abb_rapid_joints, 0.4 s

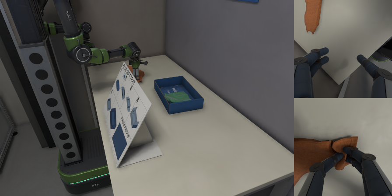R joints -22 -2 87 30 -61 124, 439 -25 22, -1 -4 -100, -36 -93 4, 0, tips 0 -7 146, 12 7 147, -12 9 146. L joints 8 -48 133 16 -100 21, 189 204 113, 37 4 -93, -78 -52 -34, 66, tips 0 42 146, 12 -41 146, -12 -41 147. Torso joints 748. Base. Camera 156 -1223 625, 24 81 -53, 95 -30 -4
T_ROB_R: MoveAbsJ [-22.3,-1.8,87.1,30.5,-60.9,124.5], vmax, fine, tool0;
T_ROB_R: g_MoveTo 0.0;
T_ROB_R: Set_thumb [0.0,-7.4,145.7];
T_ROB_R: Set_index [11.5,7.3,146.8];
T_ROB_R: Set_middle [-11.5,8.8,146.4];
T_ROB_L: MoveAbsJ [8.5,-48.5,133.2,16.0,-99.9,20.7], vmax, fine, tool0;
T_ROB_L: g_MoveTo 66.0;
T_ROB_L: Set_thumb [0.0,42.0,145.7];
T_ROB_L: Set_index [11.5,-41.2,146.4];
T_ROB_L: Set_middle [-11.5,-40.9,146.5];
Set_torso [747.6];
Set_base [0.0,0.0,0.0];

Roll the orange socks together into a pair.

T_ROB_R: MoveAbsJ [-20.0,-4.3,90.5,36.2,-59.6,120.5], vmax, fine, tool0;
T_ROB_R: Set_thumb [0.0,15.6,133.3];
T_ROB_R: Set_index [11.5,-10.3,138.8];
T_ROB_R: Set_middle [-11.5,-7.0,139.3];
T_ROB_L: g_MoveTo 66.6;
T_ROB_L: Set_index [11.5,-41.3,146.3];
T_ROB_L: Set_middle [-11.5,-41.0,146.4];
Set_base [0.0,-0.1,0.0];
